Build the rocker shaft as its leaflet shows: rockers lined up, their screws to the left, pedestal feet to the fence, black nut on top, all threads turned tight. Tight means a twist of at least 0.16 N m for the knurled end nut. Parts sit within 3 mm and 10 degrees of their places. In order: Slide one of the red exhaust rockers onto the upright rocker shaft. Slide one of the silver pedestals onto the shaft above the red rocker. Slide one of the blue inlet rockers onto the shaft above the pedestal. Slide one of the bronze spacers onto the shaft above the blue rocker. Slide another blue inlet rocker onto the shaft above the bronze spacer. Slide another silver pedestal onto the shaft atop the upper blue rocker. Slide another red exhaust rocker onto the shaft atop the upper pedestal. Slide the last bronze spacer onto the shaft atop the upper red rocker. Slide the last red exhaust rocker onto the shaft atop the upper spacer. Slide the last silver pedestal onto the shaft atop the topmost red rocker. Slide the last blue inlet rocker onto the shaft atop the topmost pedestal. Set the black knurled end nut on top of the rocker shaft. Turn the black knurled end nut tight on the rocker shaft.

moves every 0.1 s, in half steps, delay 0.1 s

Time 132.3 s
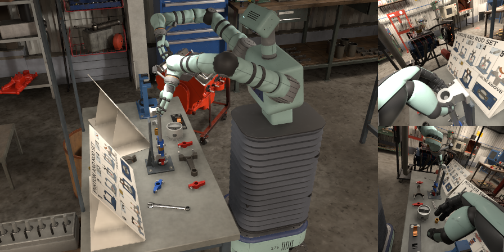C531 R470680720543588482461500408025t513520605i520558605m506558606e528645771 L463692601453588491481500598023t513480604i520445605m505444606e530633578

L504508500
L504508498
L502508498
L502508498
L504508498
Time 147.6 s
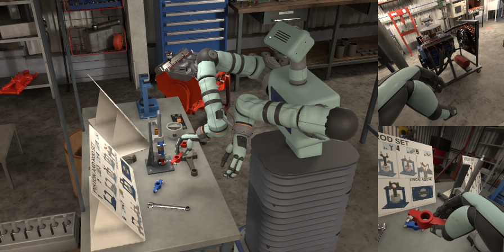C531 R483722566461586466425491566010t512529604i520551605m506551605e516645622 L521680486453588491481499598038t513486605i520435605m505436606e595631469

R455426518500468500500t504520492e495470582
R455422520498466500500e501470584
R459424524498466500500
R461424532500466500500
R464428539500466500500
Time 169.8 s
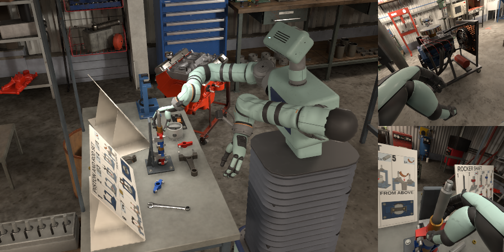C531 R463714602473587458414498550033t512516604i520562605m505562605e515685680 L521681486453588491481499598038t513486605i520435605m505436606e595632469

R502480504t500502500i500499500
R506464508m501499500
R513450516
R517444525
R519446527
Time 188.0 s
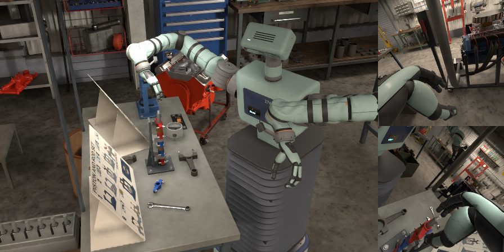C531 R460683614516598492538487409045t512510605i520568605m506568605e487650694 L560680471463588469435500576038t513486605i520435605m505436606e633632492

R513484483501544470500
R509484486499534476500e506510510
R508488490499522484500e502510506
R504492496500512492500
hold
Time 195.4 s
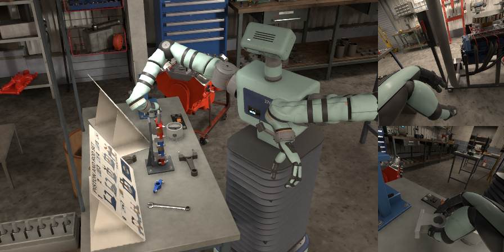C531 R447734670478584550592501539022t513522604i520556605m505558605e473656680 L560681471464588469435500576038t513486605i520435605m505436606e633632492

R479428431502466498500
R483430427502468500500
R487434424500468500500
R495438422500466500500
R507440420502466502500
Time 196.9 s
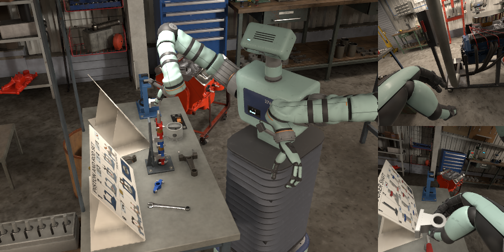C531 R462687610446583513524500597022t513522604i520556605m505558605e475626648 L560681471463588469435500576038t513486605i520435605m505436606e633632492

R521480483500490498500
R508490496500496500500
hold
hold
hold
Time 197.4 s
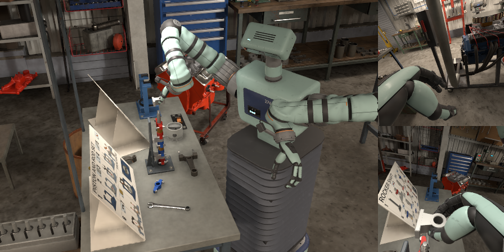C531 R466683607445583510517500599022t513522604i520556605m505558605e479622645 L560681471463588469435499576038t513486605i520435605m505436606e633632492

R502498502
hold
R500498498
R498500494
R496502492
R496502492500500502500
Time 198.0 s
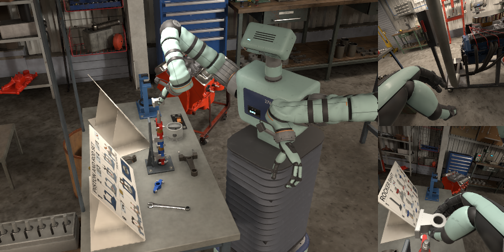C531 R465684605446583510517500598022t513522604i520556605m505558605e478622644 L560681471463588469435499576038t513486605i520435605m505436606e633632492

R498502492
R498502494
R498500494
R498500492498498502500
R498502492
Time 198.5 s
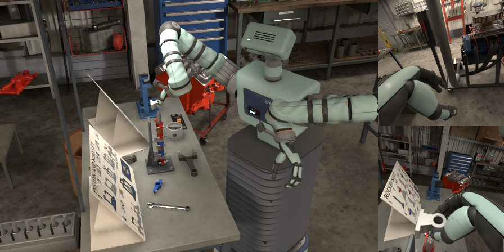C531 R464685603445583510517500598022t513522604i520556605m505558605e478623641 L560681471463588469435499576038t513486605i520435605m505436606e633632492

R496502494500500502500
R496502494
R498502494
R500504498t501517495i498491497m500492498
R502508502
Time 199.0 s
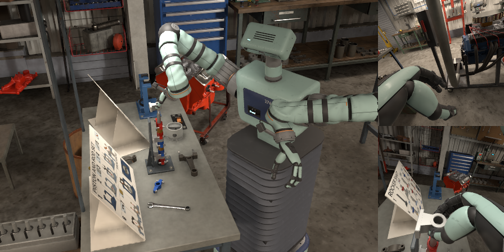C531 R463686600444582510517500599022t513522604i520556605m505558605e477623638 L560681471463588469435499576038t513486605i520435605m505436606e633632492

R502508504
R502508504
R502508502
R500508502
R500508502
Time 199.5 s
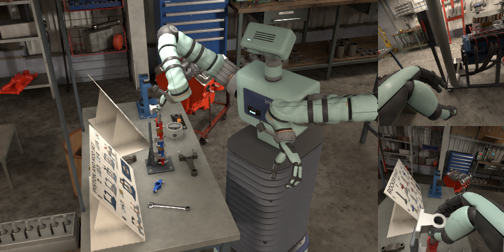C531 R463690601444582510517500599022t512522604i520556605m505558605e475625637 L560681471463588469435499576038t513486605i520435605m505436606e633632492

R502508502
R502508502
R502508502
R502508502
R502508502
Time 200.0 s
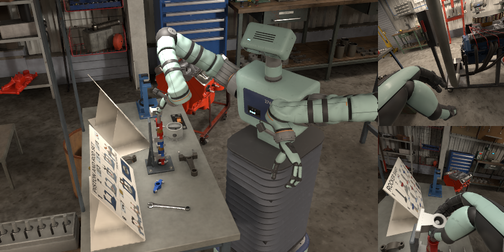C531 R463693601444582510517500599022t512522604i520556605m505558605e474627637 L560681471463588469435499576038t513486605i520435605m505436606e633632492

R502508502
R502508502
R502506502
R502506502
R502508502
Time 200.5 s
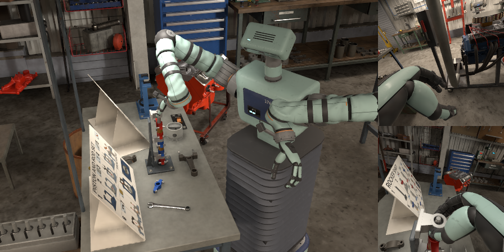C531 R462696601444582509517500599022t512522604i520556605m505558605e473629636 L560681471463588469435499576038t513486605i520435605m505436606e633632492

R502508502
R502508502
R502508502
R502508502
R502508502
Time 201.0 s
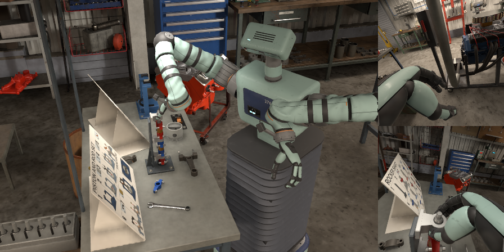C531 R462699601444582510517500599022t512522604i520556605m505558605e472631635 L560681471463588469435499576038t513486605i520435605m505436606e633632492

R502508502
R504508502
R504508502
R502508502t501514496i499492498m500493498
Rt500506499i500497499m500497499
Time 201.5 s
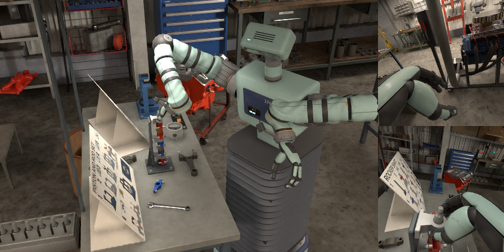C531 R463702601444582510517500599022t512522604i520556605m505558605e470634634 L560681471463588469435499576038t513486605i520435605m505436606e633632492

Rt500499500i500501500m500501500
Rt500499500i500501500
R502498502t500499500i500502500m500502500
Rt500498500i500502500m500502500
Rt500495500i500505500m500505500
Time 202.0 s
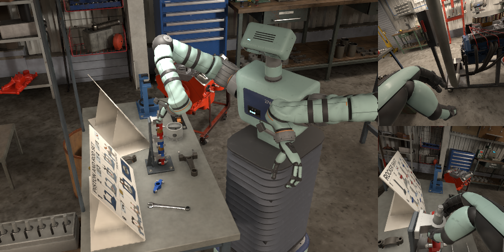C531 R463703601444582509517500599027t512520605i520558605m505560605e470634634 L560681471463588469435499576038t513486605i520435605m505436606e633632492

Rt500494500i500506500m500505500
Rm500503500
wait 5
R500498502
hold
R500498504
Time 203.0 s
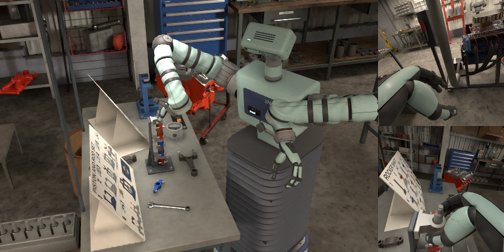C531 R463703601444582509517500599038t512514605i520565605m505565605e470634634 L560681471463588469435499576038t513486605i520435605m505436606e633632492

hold
R500496502
Rt501503500i500498500m500498500
R508480500t501504500i500499500m500499500
R518460497t501509499i500497500m500497499
R531462485500492494500t500502500m500498500
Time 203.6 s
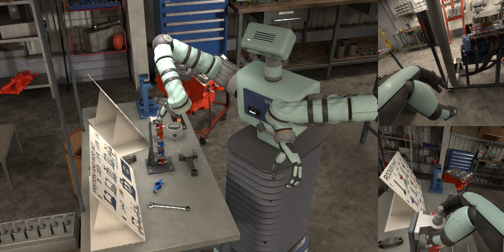C531 R463701601444582509517500599035t513516605i520564605m505564605e471633634 L560681471463588469435499576038t513486605i520435605m505436606e633632492

R543476470499484486500t500506499i500497499m500497499
R541496462501478482500t500498500i500499500m500499500
R532512459501476478500e495516468
R524524457501474476500m500500501
R520530459503472476500
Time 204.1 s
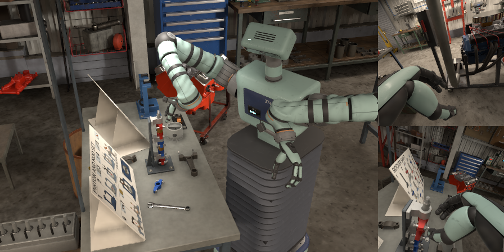C531 R473698592454589502501498600029t513520604i520561605m505561605e473631629 L561681471463588469435499576038t513486605i520435605m505436606e633632492

R518532461503472476500
R514532459503472478500
R512534459505472478500
R508536460507474478500
R504536458509474478500
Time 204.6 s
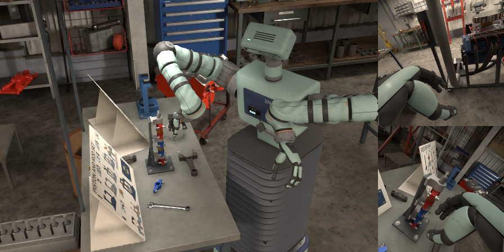C531 R478708579476597497474496597030t513518604i520561605m505561606e472637619 L561681471463588469435499576038t513486605i520435605m505436606e633632492

R498536458509472480500
R492538460509472480500
R488538462509472480500
R482538463511472482500
R476538463513472483500
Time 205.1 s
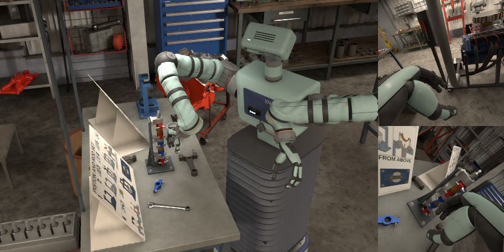C531 R478719567496600504449494586030t513518604i520561605m505561606e474643607 L561681471463588469435499576038t513486605i520435605m505436606e633632492

R473538465513472483500
R469538467515472483500
R467536467515472485500
R465536469516474487500
R463536471516474487500
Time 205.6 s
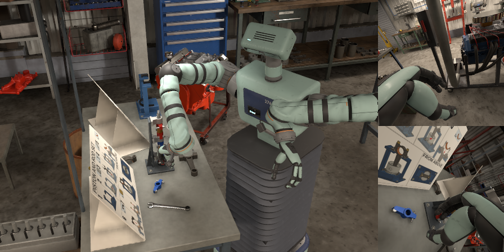C531 R471730557510597521427493568030t513518604i520561605m505561606e478651596 L561681471463588469435499576038t513486605i520435605m505436606e633632492

R463536471518472487500
R461536474520472489500
R461538476520472491500
R465538481518472493500
R472536489516476495500
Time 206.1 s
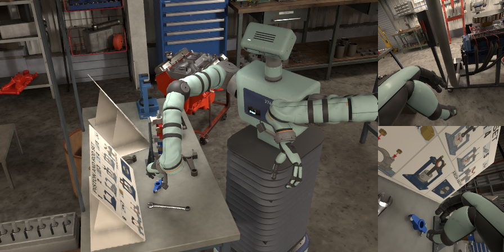C531 R461741549514590542412492546030t513518604i520561605m505561606e486664584 L561681471463588469435499576038t513486605i520435605m505436606e633632492

R484532503512482498500
R495528514508488498500
R501516514
R500504510500498502500
hold
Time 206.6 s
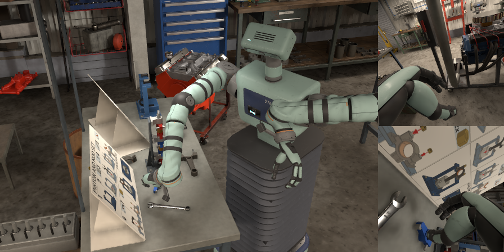C531 R457750549511584553406492532030t513518604i520561605m505561606e489674581 L561681471463588469435499576038t513486605i520435605m505436606e633632492

hold
R500496502
hold
R500498508
R503504516
R505510526
